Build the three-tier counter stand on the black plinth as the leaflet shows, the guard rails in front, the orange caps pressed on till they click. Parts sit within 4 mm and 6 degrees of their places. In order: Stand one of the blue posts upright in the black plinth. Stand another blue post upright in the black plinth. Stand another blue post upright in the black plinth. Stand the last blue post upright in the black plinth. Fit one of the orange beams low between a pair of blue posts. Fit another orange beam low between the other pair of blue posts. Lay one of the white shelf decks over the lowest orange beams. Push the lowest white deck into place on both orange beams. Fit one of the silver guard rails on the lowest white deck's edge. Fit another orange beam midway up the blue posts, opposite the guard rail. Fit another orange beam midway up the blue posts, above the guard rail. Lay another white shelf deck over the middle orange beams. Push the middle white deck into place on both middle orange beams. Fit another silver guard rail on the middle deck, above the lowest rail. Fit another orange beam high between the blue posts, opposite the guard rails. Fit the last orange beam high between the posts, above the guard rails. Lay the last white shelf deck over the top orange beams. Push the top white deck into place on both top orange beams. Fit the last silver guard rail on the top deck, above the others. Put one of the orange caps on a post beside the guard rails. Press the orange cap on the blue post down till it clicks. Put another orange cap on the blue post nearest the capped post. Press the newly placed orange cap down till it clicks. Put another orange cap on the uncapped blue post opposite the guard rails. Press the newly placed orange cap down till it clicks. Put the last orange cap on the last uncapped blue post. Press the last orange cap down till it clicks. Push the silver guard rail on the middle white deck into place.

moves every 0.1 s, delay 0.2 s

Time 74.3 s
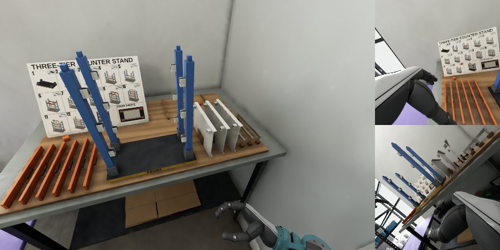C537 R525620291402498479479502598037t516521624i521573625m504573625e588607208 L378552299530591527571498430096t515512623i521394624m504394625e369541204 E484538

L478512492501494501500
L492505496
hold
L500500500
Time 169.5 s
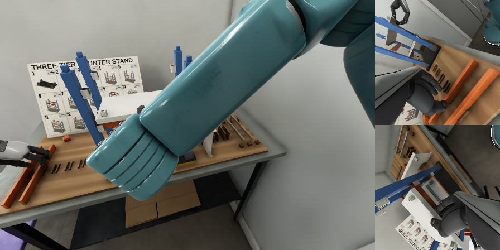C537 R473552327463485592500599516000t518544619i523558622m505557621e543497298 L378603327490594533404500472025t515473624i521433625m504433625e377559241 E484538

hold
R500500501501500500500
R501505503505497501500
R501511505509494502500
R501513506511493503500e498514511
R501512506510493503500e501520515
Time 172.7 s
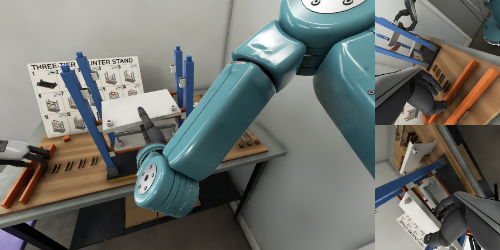C537 R473563329454469583494595532033t513509624i523557622m505557621e541509305 L378603328490594533404500472025t515473624i521433625m504433625e377559241 E484538

R502502494t499494500
R503500489t499495500
R504500485t499496500
R504499485
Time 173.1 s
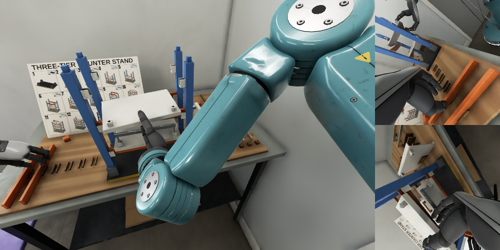C537 R474565328454469583494595532040t512502624i523557622m505557621e541512307 L378603328490594533404500472025t515473624i521433625m504433625e377559241 E484538

R503495489
R502491494t500499500
R499487499
R497487501
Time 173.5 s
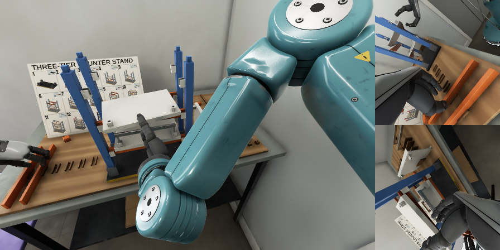C537 R476563322454469583494595532043t511499624i523557622m505557621e539512306 L378603328490594533404500472025t515473624i521433625m504433625e377559241 E484538

R497491503
R498496506
R498499507
R499500506e502497499
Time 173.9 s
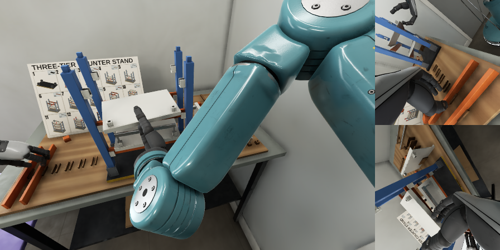C537 R475559323454469583494595532044t511498624i523557622m505557621e541509306 L378603328490594533404500472025t515473624i521433625m504433625e377559241 E484538

R499500505
R500500506
R500500506i500501500
R500500506
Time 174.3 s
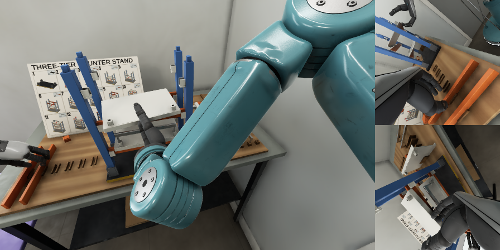C537 R474559325454469583494595532044t511498624i523557622m505557621e542509306 L378603328490594533404500472025t515473624i521433625m504433625e377559241 E484538

R500500506
R501501506
R501501505
R500500505
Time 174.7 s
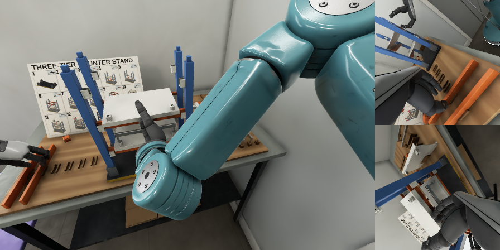C537 R474559328454469583494595532044t511498624i523557622m505557621e544509306 L378603328490594533404500472025t515473624i521433625m504433625e377559241 E484538

hold
R500500500
R501500497
R502500493
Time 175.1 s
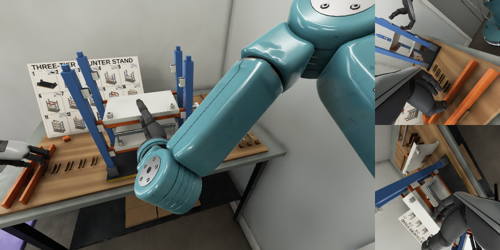C537 R474559329454469583494595532044t511498624i523557622m505557621e545509306 L378603328490594533404500472025t515473624i521433625m504433625e377559241 E484538

R503500491
R503500491
R501500494
hold
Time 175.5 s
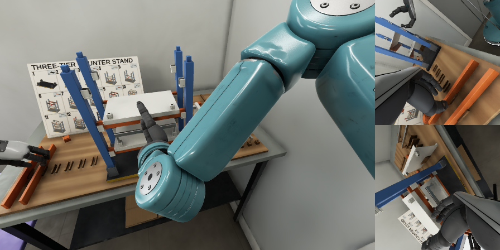C537 R475559327454469583494595532044t511498624i523557622m505557621e544509306 L378603328490594533404500472025t515473624i521433625m504433625e377559241 E484538

hold
hold
R502500494t504502500i499505502m499507504
R504500487t504507500i498507503e494496496
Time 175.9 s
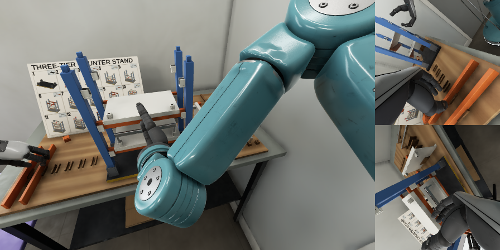C537 R475559325454469583494595532044t511498624i523557622m505557621e544509306 L378603328490594533404500472025t515473624i521433625m504433625e377559241 E484538

R505500483499500499500t503512500
R506499483498501497500t501514500
R508499489494503494500t500515500
R512499495489504490500t500516500
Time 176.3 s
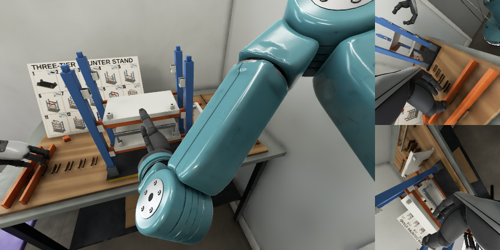C537 R477559320454470584495595531042t515507624i521564625m504564625e542508305 L378603327490594533404500472025t515473624i521433625m504433625e377559241 E484538

R521500501484505485500t500514500
R529501504480505482500t500503500i500499500
R533501508478505481500t501507498i499494498m500497499e542490498
R535502511478503481500t500504500i500500501m500501500e543495498
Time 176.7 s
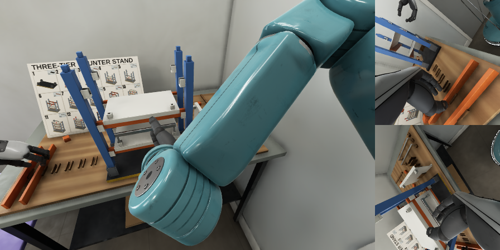C537 R486560319457499590517598509024t515525624i521564625m504564625e552504305 L378603327490594533404500472025t515473624i521433625m504433625e377559241 E484538

R535502516478501481500t500506499i500498500m500499500e542501499
R536504520477499481500t501513497i500494498m500497499
R537505526478496480500t500499500i500501500m500501500
R538507530479492480500t500497502i500504501m500502501
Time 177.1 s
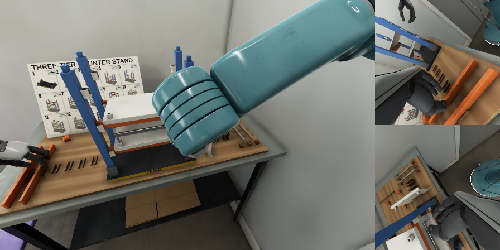C537 R499562324463534586540590481017t515530623i521562625m504563625e566503304 L378603327490594533404500472025t515473624i521433625m504433625e377559241 E484538

R540510535481488481500
R541513539484484482500
R540515542487480483500i500501500
R538517543490478483500e513514502
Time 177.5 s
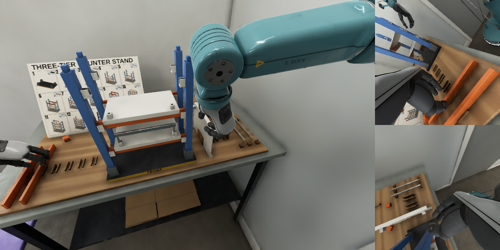C537 R516567337467567566566566465020t515529625i521563625m504564625e580509305 L378603327490594533404500472025t515473624i521433625m504433625e377559241 E484538

R537520542492477482500e507510502
R535521542493477482500
R535524542493477482500
R535526542493477482500
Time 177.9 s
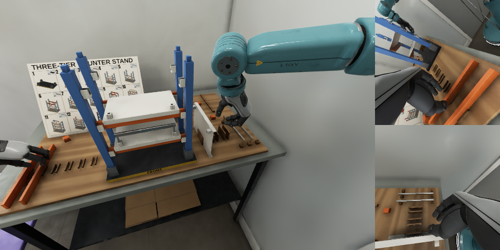C537 R532575354469584544588543481020t515529625i521564625m504564626e586516306 L378603327490594533404500472025t515473624i521433625m504433625e377559241 E484538

R534529541493478482500
R533531539493479482500
R530531533494481483500
R524528526494484485500
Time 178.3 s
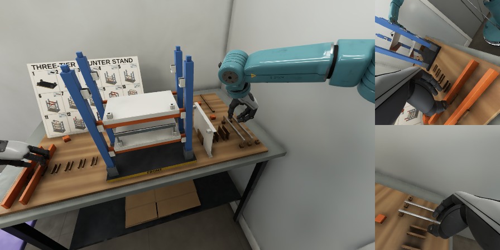C537 R547587370480595525598518507020t515529625i521564625m504564626e585522309 L378603327490594533404500472025t515473624i521433625m504433625e377559241 E484538

R514518516496489489500
R505509507498493493500e495510504
R500503502499496496500e499508502
hold
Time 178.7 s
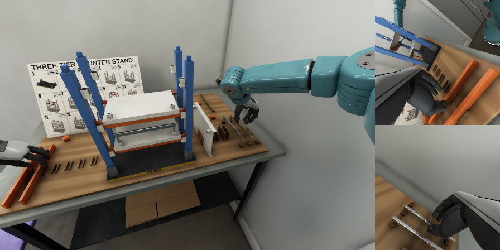C537 R557597379495599514597502526020t515529625i521564625m504564626e581528312 L378603327490594533404500472025t515473624i521433625m504433625e377559241 E484538

hold
hold
hold
hold
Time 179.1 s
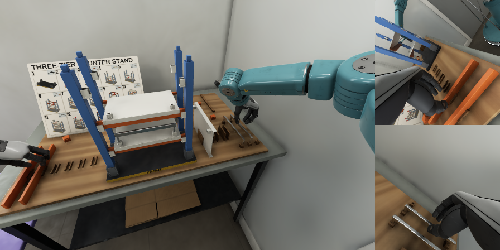C537 R557597379497599513596500528020t515529625i521564625m504564626e581530313 L378603327490594533404500472025t515473624i521433625m504433625e377559241 E484538

hold
R499501501
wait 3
R500506499t500501500i500499500m500499500
R500511499
R501514499501499500500
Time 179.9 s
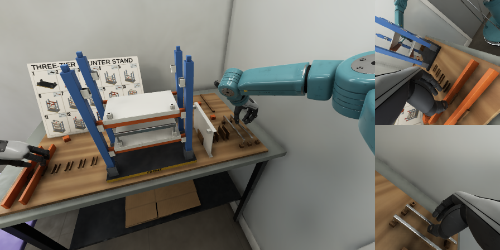C537 R557598379497599513596500528020t515529625i521564625m504564626e580531313 L378603327490594533404500472025t515473624i521433625m504433625e377559241 E484538

R500513500
R500509500500500501500
hold
hold
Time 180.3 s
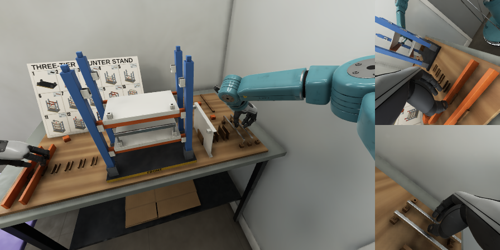C537 R557603379497599514596499529018t515530625i521563625m504563625e580533313 L378603327490594533404500472025t515473624i521433625m504433625e377559241 E484538

hold
hold
Rt500509500i500494500m500494500
Rt503522493i500488496m500489495
Rt504523491i500488496m500489495
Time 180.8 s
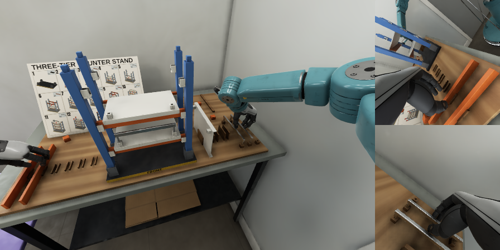C537 R557604379496599513596500528015t515532625i521562625m504562626e580533314 L378603327490594533404500472025t515473624i521433625m504433625e377559241 E484538

Rt504522490i500489495m501489494
Rt503522489i500489495m501489494
hold
Rt502522489i499489495
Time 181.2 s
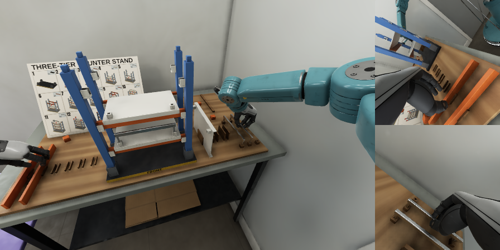C537 R557604379496599513596500528002t517540623i522557624m505557623e580533314 L378603327490594533404500472025t515473624i521433625m504433625e377559241 E484538

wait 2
R500493500
R500486500
R499478499500499499500
R499472497500498498500
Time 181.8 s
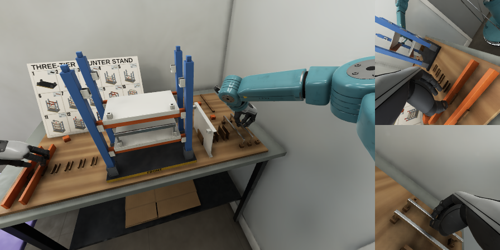C537 R557602379496599513596500528001t517541622i524557624m505557623e581533313 L378603327490594533404500472025t515473624i521433625m504433625e377559241 E484538

R499466487501495496500
R497462474501492494500
R493463460500489492500
R488468451500487491500e514474485
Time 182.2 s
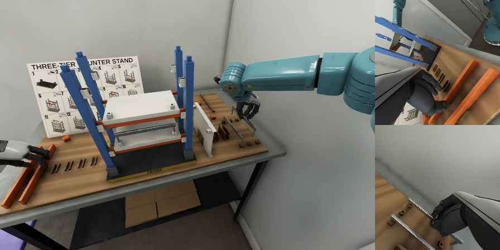C537 R557589375499599514594496534001t518541622i524557624m505557623e583527311 L378603327490594533404500472025t515473624i521433625m504433625e377559241 E484538

R483473447499484491500e510474485
R479474447498482491500e506477487
R474476449496480493500
R469476451495478496500
